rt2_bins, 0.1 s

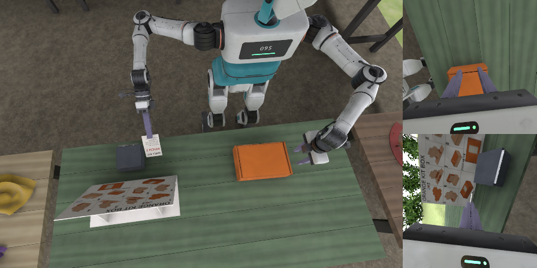R 394 -524 171, 78 2 -62, -62 -3 -78, 0. L 554 144 149, 0 0 -100, 100 0 0, 48. Base. Camera 739 -333 1053, -35 5 -94, 10 99 1

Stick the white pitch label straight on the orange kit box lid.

0 139 146 128 128 128 128 254 128 128 128 128 128 128 160 128 128 128
